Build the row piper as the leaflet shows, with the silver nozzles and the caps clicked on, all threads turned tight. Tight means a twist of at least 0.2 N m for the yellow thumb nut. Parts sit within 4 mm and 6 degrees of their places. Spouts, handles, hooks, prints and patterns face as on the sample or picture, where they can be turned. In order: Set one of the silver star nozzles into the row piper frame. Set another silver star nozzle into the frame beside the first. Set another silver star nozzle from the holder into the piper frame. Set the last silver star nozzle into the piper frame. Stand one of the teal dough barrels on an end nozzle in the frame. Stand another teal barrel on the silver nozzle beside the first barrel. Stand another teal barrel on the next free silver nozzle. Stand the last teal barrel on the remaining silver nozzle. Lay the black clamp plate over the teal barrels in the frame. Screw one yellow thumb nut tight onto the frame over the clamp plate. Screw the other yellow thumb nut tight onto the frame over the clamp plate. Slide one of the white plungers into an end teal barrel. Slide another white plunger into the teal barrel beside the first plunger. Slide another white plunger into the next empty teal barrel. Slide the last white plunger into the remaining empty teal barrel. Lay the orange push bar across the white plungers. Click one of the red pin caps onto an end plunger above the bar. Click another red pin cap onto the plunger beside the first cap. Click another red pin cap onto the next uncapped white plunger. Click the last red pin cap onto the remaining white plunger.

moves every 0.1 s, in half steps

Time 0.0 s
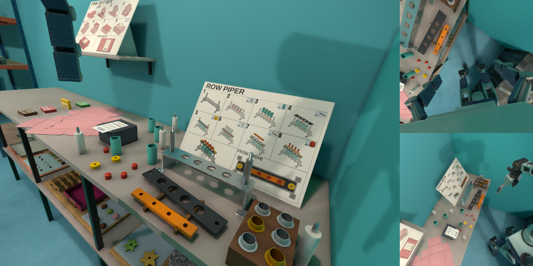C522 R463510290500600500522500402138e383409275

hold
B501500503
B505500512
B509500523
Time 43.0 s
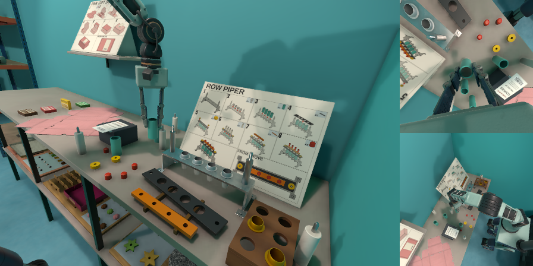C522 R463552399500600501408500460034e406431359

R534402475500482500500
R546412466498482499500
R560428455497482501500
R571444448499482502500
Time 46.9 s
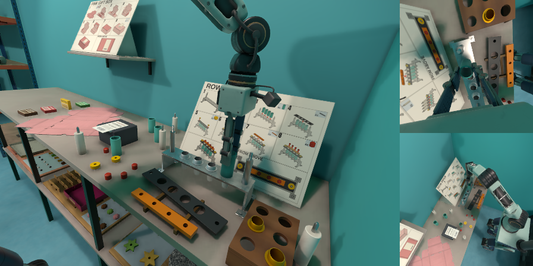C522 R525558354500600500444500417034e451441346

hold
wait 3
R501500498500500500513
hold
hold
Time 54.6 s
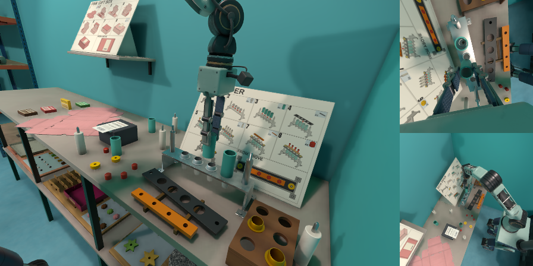C522 R513550363499600500444500417034e439433347

R520516476
R508514489
R502510496
R500506500
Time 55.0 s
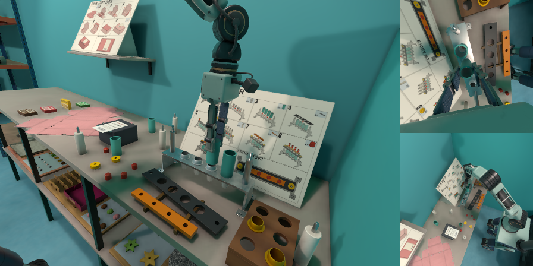C522 R515553361500600500444500417034e442435346

hold
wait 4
R500502500
R501506498
R501510498
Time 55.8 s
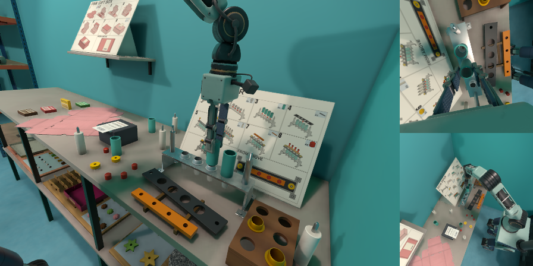C522 R515554361500600500444500417034e442435347

R499512497
R499510497
R500510500
R500510500
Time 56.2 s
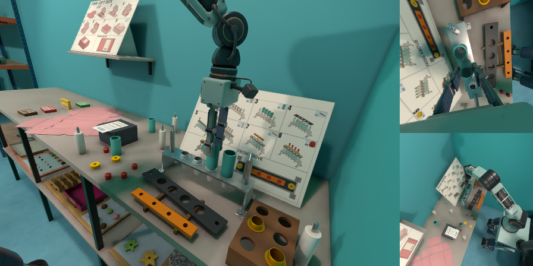C522 R515556360500600500444500417034e443436347

R500510500
R500508500
R502508501
R502510501
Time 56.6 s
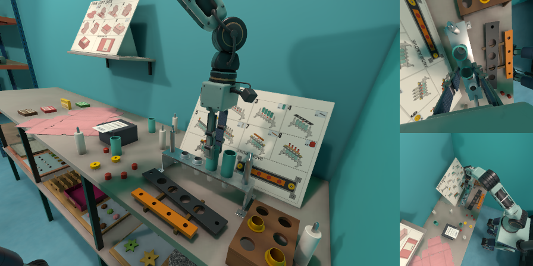C522 R515558360500600500444500417034e444437347

R500508500
R500500500
hold
hold
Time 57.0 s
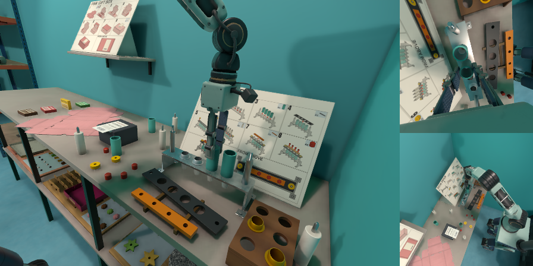C522 R515558360500600500444500417034e444437347

hold
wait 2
R498500499500500500512
hold
hold
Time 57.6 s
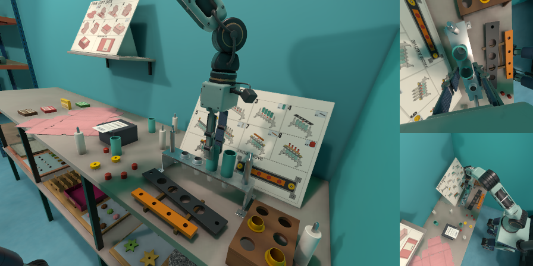C522 R515558360500600500444500417044e444437347

hold
R502496501
R500480500
R499462502500500500505
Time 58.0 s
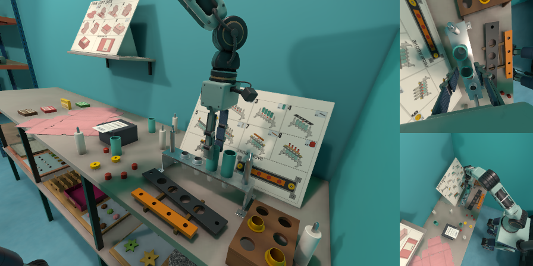C522 R515556360500600500444500417046e443436347

R494444506500502500500
R486436517500506500500
R470446543500510500500
R454464564500510500500
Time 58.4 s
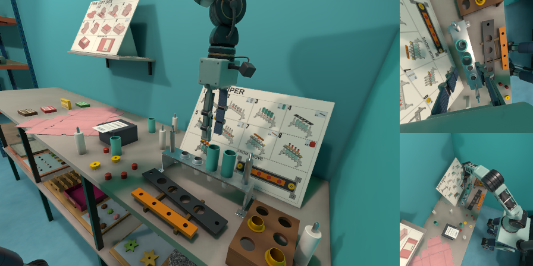C522 R512544365500600501441501419051e437431346

R444484579499510502500
R441500584499512502500
R440512586500514500500
R440516586500512500500
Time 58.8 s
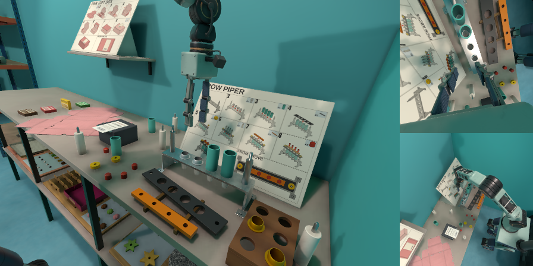C522 R499543383500600500434500425051e428431352

R441518584500512500500
R443520585500512500500
R441522584502512501500
R441520584502512501500
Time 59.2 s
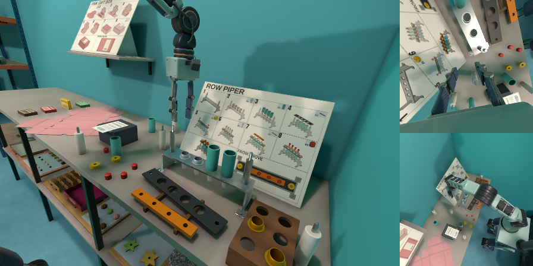C522 R486547401500600499427500432051e421435359

R440520586502512501500
R441520584500512500500
R441520584500512500500
R441520584502512501500e467538537
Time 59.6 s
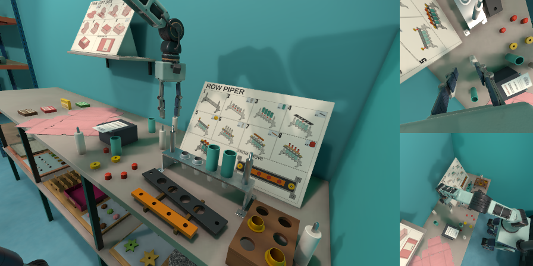C522 R475551418500600499422500438051e415442368

R442520582502512501500
R441520584501512498500
R440520586501512498500
R442520582502512501500
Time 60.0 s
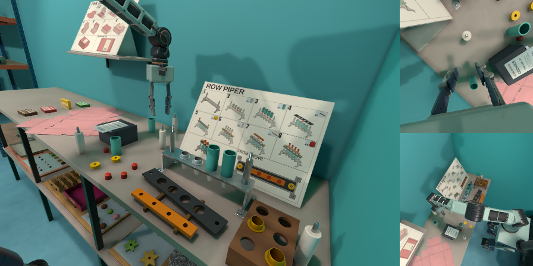C522 R460556439501600499415500447051e408452376

R442520582502512501500
R446520575502510501500
R456518560502508501500
R470516543502506501500
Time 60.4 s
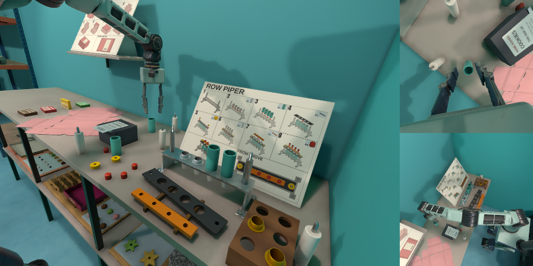C522 R449560455500600499411500454051e407464382

R485514524503504499500
R494512511
R498508504500502500500
hold
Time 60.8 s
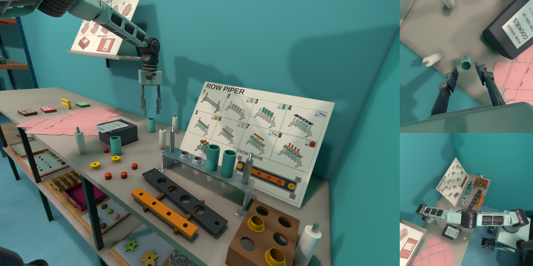C522 R447563458500600500411500455051e407468384

R500502500
R500500500
hold
hold
hold
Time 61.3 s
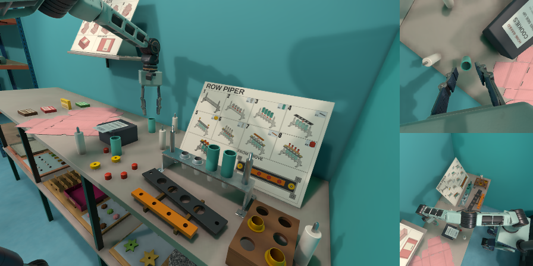C522 R447563458500600500410500456051e407468384

R500518500
R502536501
R502546501
R500544500
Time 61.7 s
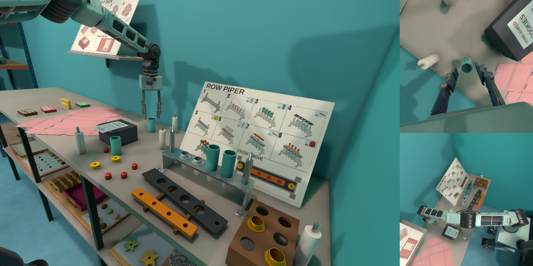C522 R447568458500600499410500456051e407472385

R500534500
R500522500
R499510502
R500506500
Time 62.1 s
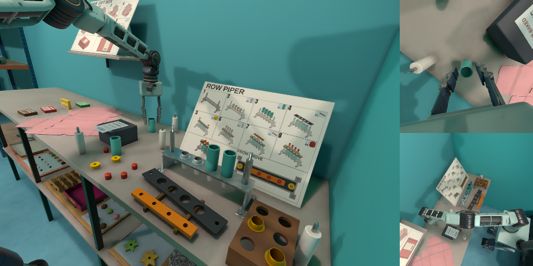C522 R447575458500600500410500456051e407475385

hold
hold
R500500500500500500480
hold
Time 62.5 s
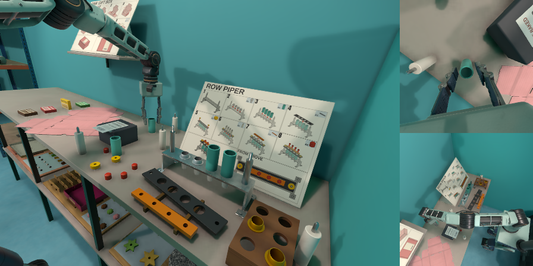C522 R447575458500600500410500456050e408475385

hold
hold
R500496500
R501480498500498500500
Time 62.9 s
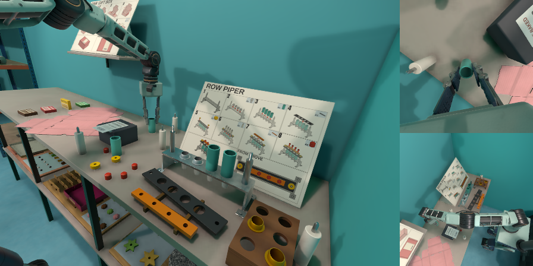C522 R447575458500600500410500456034e408475385

R502460496500496500496
R508434486502492501500
R518418471500490500500
R530416453500488500500
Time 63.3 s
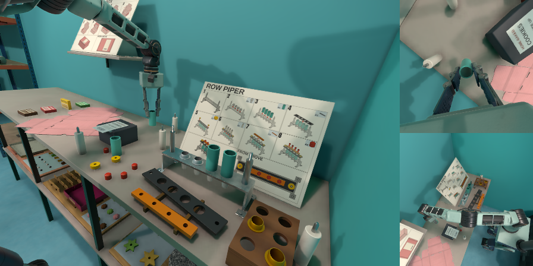C522 R449562455500600501413501451034e407464382

R539428437497488501500
R548442424497488501500e503432465
R554456418498488499500
R556466412498488499500
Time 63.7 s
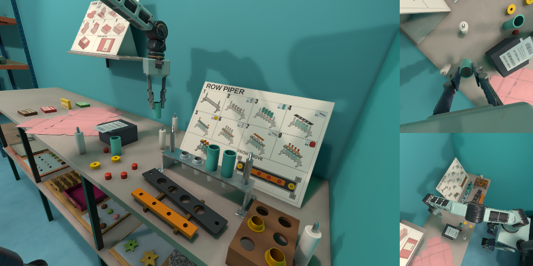C522 R458549439500600501418500443033e407448374

R560474410498488499500
R558480413499488502500
R557482411497488501500
R557482411498488499500
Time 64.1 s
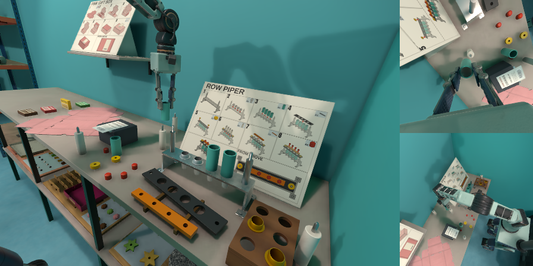C522 R471544420500600500424500436033e412438365

R556480412500488500500
R558480409498488499500
R560480410498488499500
R556482412500488500500
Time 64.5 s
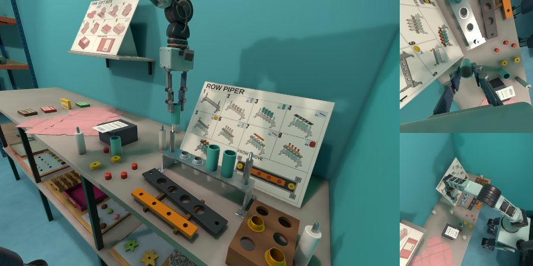C522 R484539400500600500430500429033e418430356

R557484411500488500500
R558492409498488499500
R558504409498488499500
R555524414498488499500
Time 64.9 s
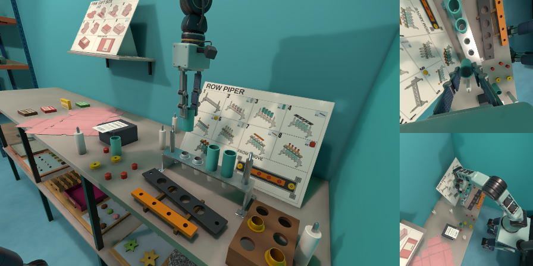C522 R496538380500600500437500422033e425427348

R549542426500488500500
R535554448498490499500
R518558471498492499500e526524512
R508544489e515520515
